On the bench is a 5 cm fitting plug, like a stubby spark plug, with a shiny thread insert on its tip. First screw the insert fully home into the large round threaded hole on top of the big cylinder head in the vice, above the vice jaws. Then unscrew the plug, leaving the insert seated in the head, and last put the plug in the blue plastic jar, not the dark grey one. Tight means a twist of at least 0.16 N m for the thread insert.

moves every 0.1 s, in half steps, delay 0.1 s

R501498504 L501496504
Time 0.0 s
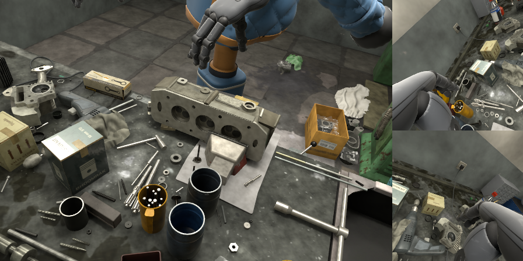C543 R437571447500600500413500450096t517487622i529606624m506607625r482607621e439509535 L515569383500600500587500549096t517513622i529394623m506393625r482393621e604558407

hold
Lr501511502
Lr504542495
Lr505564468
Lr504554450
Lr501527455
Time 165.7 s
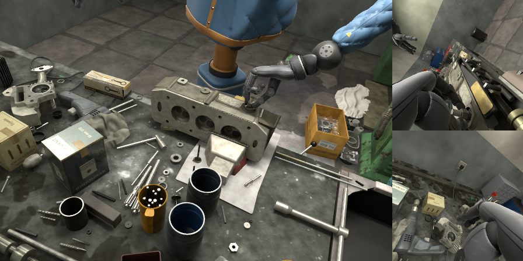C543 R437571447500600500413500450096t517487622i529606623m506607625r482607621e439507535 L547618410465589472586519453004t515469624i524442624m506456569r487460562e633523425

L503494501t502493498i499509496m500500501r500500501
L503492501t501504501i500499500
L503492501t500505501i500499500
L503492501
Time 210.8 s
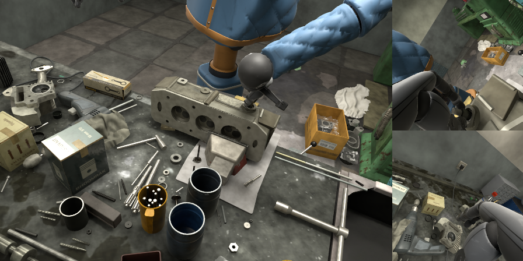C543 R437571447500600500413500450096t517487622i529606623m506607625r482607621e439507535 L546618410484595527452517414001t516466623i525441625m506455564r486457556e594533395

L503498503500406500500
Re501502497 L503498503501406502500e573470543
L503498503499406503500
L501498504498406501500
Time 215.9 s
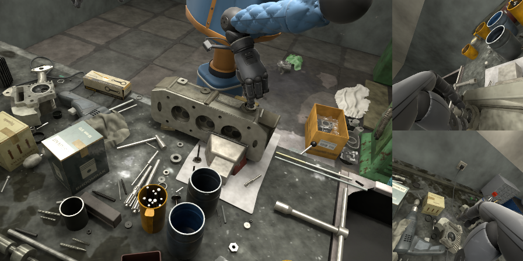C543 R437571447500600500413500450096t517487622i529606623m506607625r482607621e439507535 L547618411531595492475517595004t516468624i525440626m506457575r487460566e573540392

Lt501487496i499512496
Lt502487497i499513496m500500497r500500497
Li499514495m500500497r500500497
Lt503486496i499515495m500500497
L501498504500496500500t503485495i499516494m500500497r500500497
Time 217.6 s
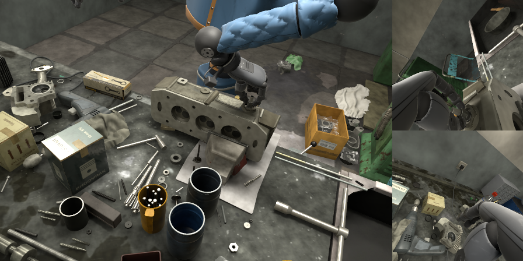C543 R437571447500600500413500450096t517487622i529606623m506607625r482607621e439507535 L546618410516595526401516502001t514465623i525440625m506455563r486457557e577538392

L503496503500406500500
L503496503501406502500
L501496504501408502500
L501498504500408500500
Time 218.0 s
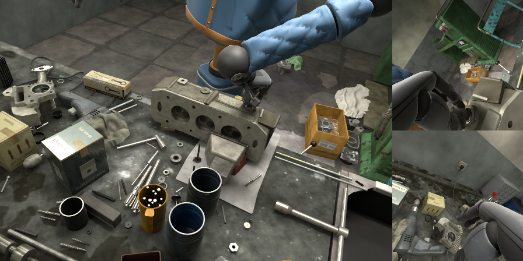C543 R437571447500600500413500450096t517487622i529606623m506607625r482607621e439507535 L546618410495595531425517436001t514465623i525440625m506455563r486457556e589535394

L501498504500408500500t507482494i499520492
L501498504499408503500
Re501502497 L502498506499408503500e572468537
L502498506501406502500
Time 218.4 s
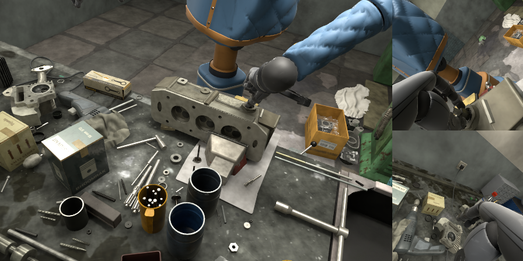C543 R437571447500600500413500450096t517487622i529606623m506607625r482607621e439507535 L546618410476595520486517402001t515465623i525440625m506455563r486457556e604528400

L501498504501406502500
L501498504498408501500e563470550
L499498504498408501500
L499498504499406503500
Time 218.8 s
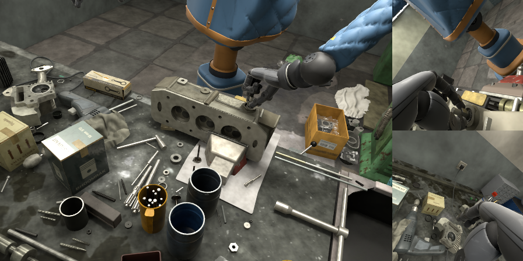C543 R437571447500600500413500450096t517487622i529606623m506607625r482607621e439507535 L546618410469595499554516417002t516465624i525440625m506455563r486457556e619521410

L499498504498410501500
L499498504498434501500
L501498502500460500500
L500500500500482500500t506486496i499514495
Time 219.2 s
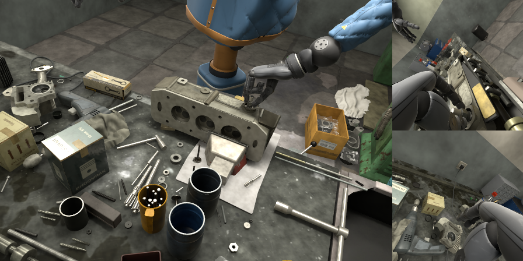C543 R437571447500600500413500450096t517487622i529606623m506607625r482607621e439507535 L547618410476595480593516466002t516466624i525441625m506455563r486457556e630520422

Lt506488497i499512496
Lt506486496i499514495
L501498502498500501500t506483495i499516494
Lt505481494i498518493
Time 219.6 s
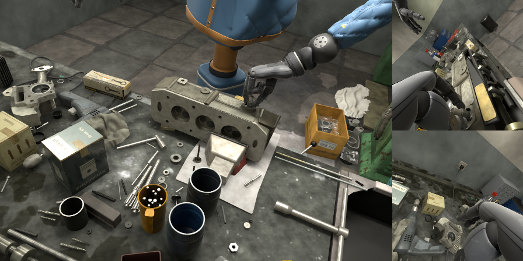C543 R437571447500600500413500450096t517487622i529606623m506607625r482607621e439507535 L547618410478595478595516474002t516466624i525440625m506455563r486457556e632521424

Lt505480493i498519492
Lt504485495i499515494
L500500500t502495499i500505499
L500500500500502500500t500501500i500499500
L500498500500506500500t500502500i500498500
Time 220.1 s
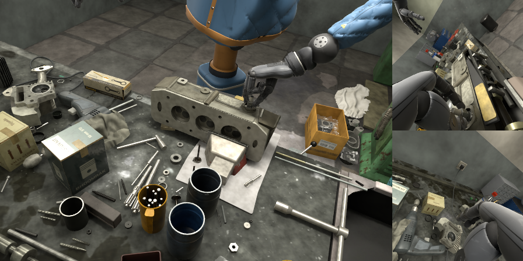C543 R437571447500600500413500450096t517487622i529606623m506607625r482607621e439507535 L547618410477595478595517474003t516467624i525440625m506455563r486457556e632521424

L500500500500510500500i500498500
L500498500500518500500t501502500i500498500
L503496501500532500500t501506500i501495500m500501502r500501502
L500498500500560500500m500501505r500501505e465498459
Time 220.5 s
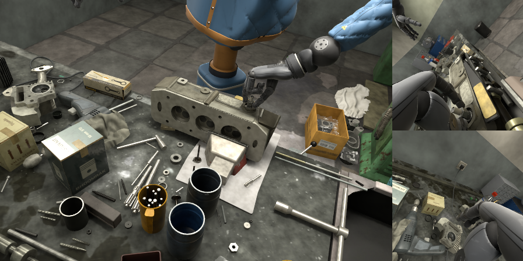C543 R437571447500600500413500450096t517487622i529606623m506607625r482607621e439507535 L547618409475595481591517463007t516469624i525437625m506455563r486457556e630520422

L498498501500588500500t500503500i500498500m500500506r500503507
L498498501500600500500t500501500m500500506r500502507
L498498501500600500500m500500506r500501505
L498498501500600500500m500501505r500500503
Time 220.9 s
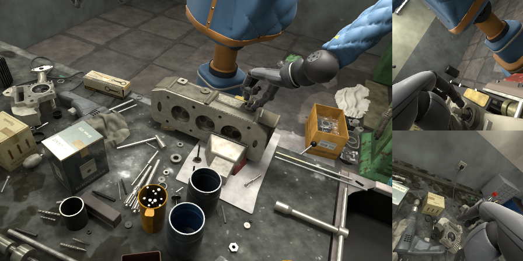C543 R437571447500600500413500450096t517487622i529606623m506607625r482607621e439507535 L546618409468595500548517414012t516473624i525434625m506455570r487460564e620521411

L498496501499602498500t500499500
L496496501499602498500m500500502r500500501
L495498504500600500500m500500501
L496498506500600500500
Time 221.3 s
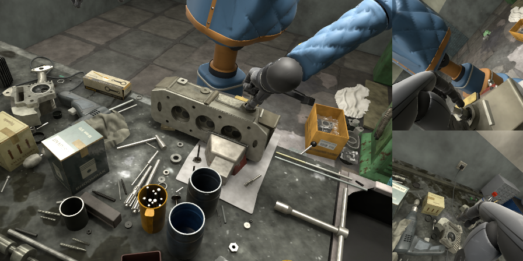C543 R437571447500600500413500450096t517487622i529606623m506607625r482607621e439507535 L546618410478595523474517405011t516472624i525434625m506456574r487460566e604529399

L496496506498602501500
L496496506498602501500e423522477
L496498506500602500500
L496496506500602500500
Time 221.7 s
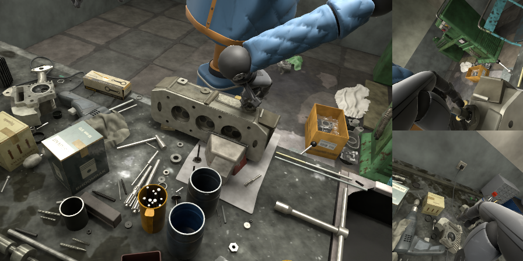C543 R437571447500600500413500450096t517487622i529606623m506607625r482607621e439507535 L546618410499595532415516450010t516472624i525434625m506456575r487460566e588535394

L499498509499600498500
L501498508497600499500
L501498508500600500500
L501496508500600500500e465500497
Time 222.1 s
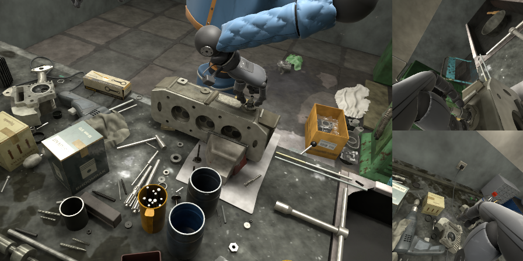C543 R437571447500600500413500450096t517487622i529606623m506607625r482607621e439507535 L546618411522595522405516525010t516472624i525434625m506456575r487460566e576539392

L503496508498600501500e470494498
L502498506500600500500e483498499
L502498506500594500500
L501498504499570503500
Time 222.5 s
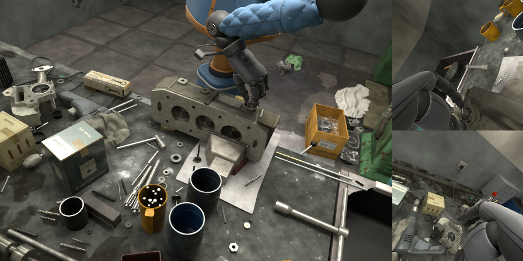C543 R437571447500600500413500450096t517487622i529606623m506607625r482607621e439507535 L547618411532595501450516585010t516472624i525434625m506456575r487460566e570539391

L501498504498542501500
L501496502500518500500
L499496503
hold
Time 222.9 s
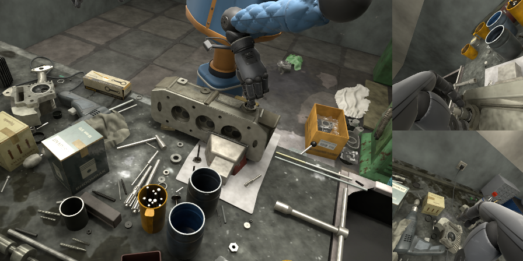C543 R437571447500600500413500450096t517487622i529606623m506607625r482607621e440507535 L547618411531595492475516596010t516472624i525434625m506456575r487460566e572539391

hold
Lt500496500i499505500
Lt500494500i499507500
L503498501t500494500i499507500
Lt501494499i500503499
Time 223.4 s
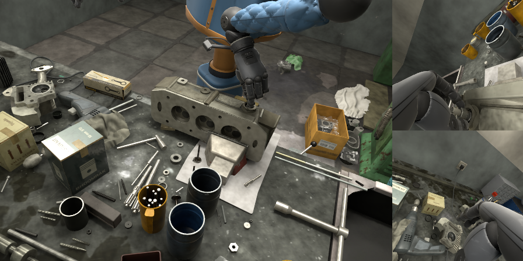C543 R437571447500600500413500450096t517487622i529606623m506607625r482607621e439507535 L547618411531595492475516595006t516469624i525438626m506456575r487460566e572539391

L501498504t501496499i500506498
Lt501489497i499513496m500500498r500500498
Lt502487495i499517494m500500497r500500497
Lt501492497i499511496
Lt502491497i499511496m500500497r500500497
Lm500500497r500500497
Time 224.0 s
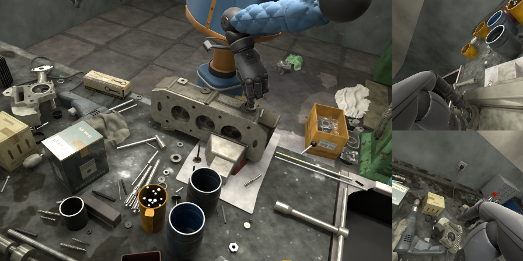C543 R437571447500600500413500450096t517487622i529606623m506607625r482607621e439507535 L547618411531595492475516595002t516467623i525440625m506456572r487460563e572539391

Lt502489497i499513496m500500497
Lt503487496i499515494m500500497r500500497
Lt503485496i499517494m500500497
L501496504500496500500t503484495i499518493m500500497r500499497
L501496504500490500500t503482494i498520492m500500497
L501496504500480500500m500500497r500499498
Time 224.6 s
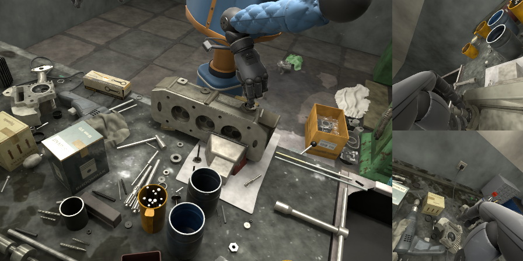C543 R437571447500600500413500450096t517487622i529606623m506607625r482607621e439507535 L547618411531595493473516595002t516466623i525441625m506456566r487459559e572539391

L501496504500468500500r500499499
L501496502500450500500t505482494m500499498r500499499
L501496502500436500500
L501496502500422500500t505485495i499517493r500499499e494494500
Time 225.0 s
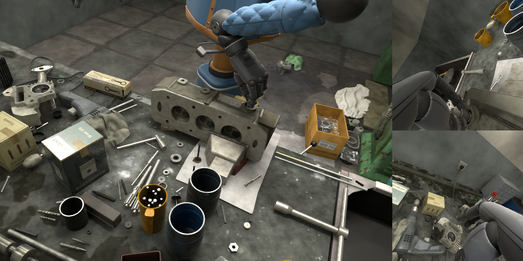C543 R437571447500600500413500450096t517487622i529606623m506607625r482607621e439507535 L547618411531595502445516582002t515466623i525441625m506455564r487458557e571539391

L501496502500410500500t505486496i499515494
L501496502500406500500t505485495i499517493
L501496502500406500500t505483494i499519492
L501496502500406500500t505482494
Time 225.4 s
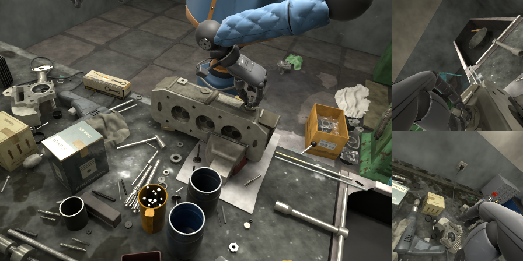C543 R437571447500600500413500450096t517487622i529606623m506607625r482607621e439507535 L546618411523595521406517529002t515466623i525441625m506455563r486457556e573538391

L501496502501408502500
L501496502501408502500
L501496502501406502500
L501496502501406502500
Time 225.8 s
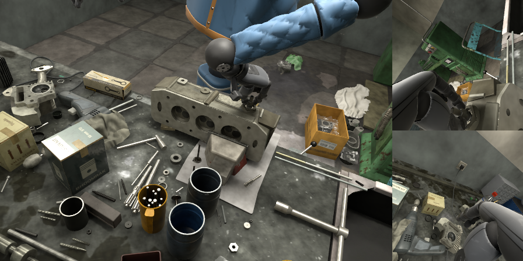C543 R438571447500600500413500450096t517487622i529606623m506607625r482607621e439507535 L546618410503595531410517459002t515466623i525441625m506455563r486457556e582536392

L501496502501408502500
L501496502501408502500
L501496504501406502500
L501496504498406501500
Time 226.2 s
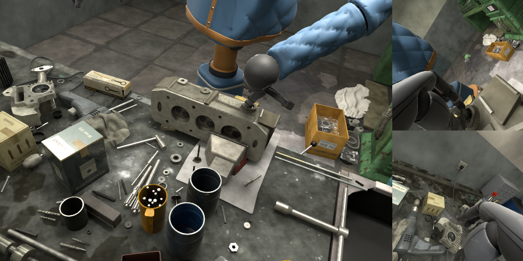C543 R437571447500600500413500450096t517487622i529606623m506607625r482607621e439507535 L546618410482595526460517410002t516466623i525440625m506455563r486457556e596532396

Re501502497 L501496504498408501500e572470539
L501496504499408503500
L501496504499406503500
L501498504499406503500e567472554
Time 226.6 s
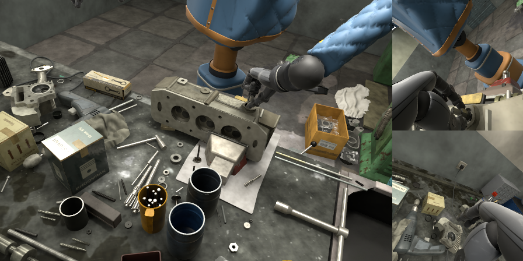C543 R437571447500600500413500450096t517487622i529606623m506607625r482607621e439507535 L546618410470595507530516406002t516466623i525440625m506455563r486457556e612525405

L501498504499406503500
L501496504499406503500
L499496504498412501500
L501498504498434501500
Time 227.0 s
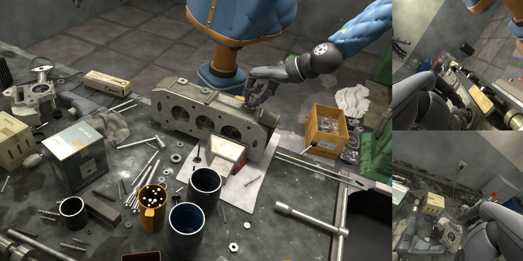C543 R437571447500600500413500450096t517487622i529606623m506607625r482607621e439507535 L547618410473595486585517449002t516466623i525440625m506455563r486457556e626519417

L501498504498460501500
L501498502498482501500
hold
L501498502498500501500
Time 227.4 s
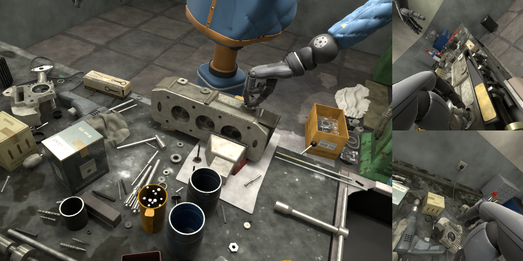C543 R437571447500600500413500450096t517487622i529606623m506607625r482607621e440507535 L547618410477595479595517474002t516466623i525441625m506455563r486457556e632521424

hold
L501498502500500500500
hold
hold
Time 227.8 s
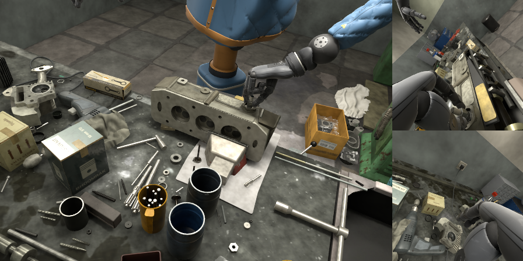C543 R437571447500600500413500450096t517487622i529606623m506607625r482607621e440507535 L547618410478595479595517475002t516466623i525441625m506455563r486457556e632521424

hold
L501498502496504499500t504485495i498517493
L501498502496506499500t502494498i499507497
L501498502497508499500t500501500i500499500
L501498502498512501500t500501500i500499500
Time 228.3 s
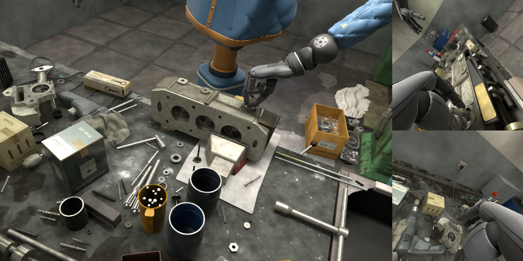C543 R437571447500600500413500450096t517487622i529606623m506607625r482607621e440507535 L547618410477595479595517473003t516466623i525440625m506455563r486457556e632521424

L501496502498520501500t500502500i500499500
L501496502498534501500t500503500i500499500
L499498503498564501500t500505500i500497499m500500501r500500501
L496498501498590501500i500497499m500501505r500501505
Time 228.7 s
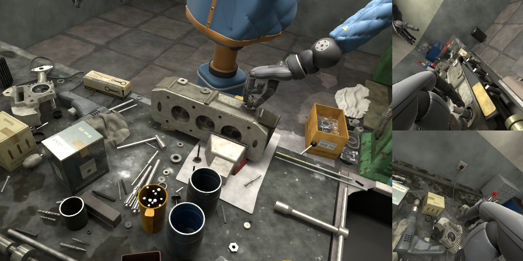C543 R437571447500600500413500450096t517487622i529606623m506607625r482607621e440507535 L547618409473595483587517454007t516469623i525436626m506455563r486457556e629519421

L498498501500600500500m500500506r500503506e439520438
L499498503500602500500t501501500i500499500m500500506r500502507
L499498503499602498500m500500506r500501505
L497498505499602498500i500501500m500500505r500500504
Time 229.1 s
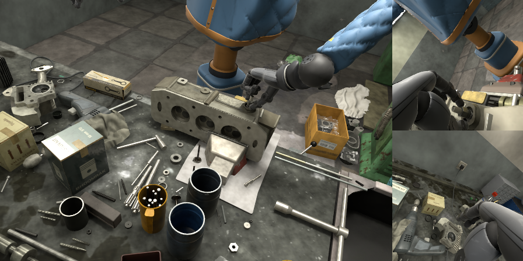C543 R437571447500600500413500450096t517487622i529606623m506607625r482607621e439507535 L546618409468595503540517410011t516472623i525434625m506455569r487460562e616522408

L497498503499602498500m500501504
L497498503499602498500r500500502
L495498504500602500500
L496498506500602500500m500500501
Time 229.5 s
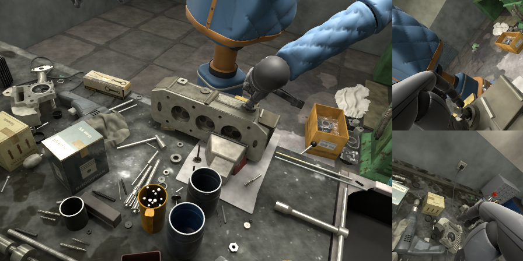C543 R437571447500600500413500450096t517487622i529606623m506607625r482607621e439507535 L546618410482595526457517411010t517472623i525435625m506456574r487460566e600531398

L498496507498602501500e423522477
L498496507498602501500
L497496505497602499500
L498498507499602498500
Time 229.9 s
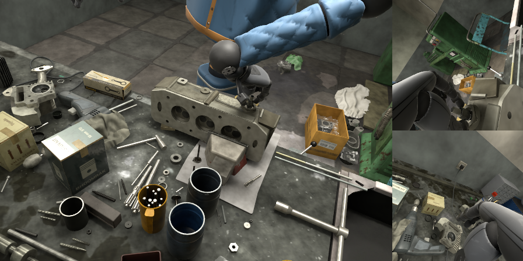C543 R437571447500600500413500450096t517487622i529606623m506607625r482607621e439507535 L546618410505595531407516467010t517472623i525435625m506456575r487460567e584536393

L498498507500602500500
L501498508500602500500
L501496508500600500500e465500497
L503496508498600501500e470492498
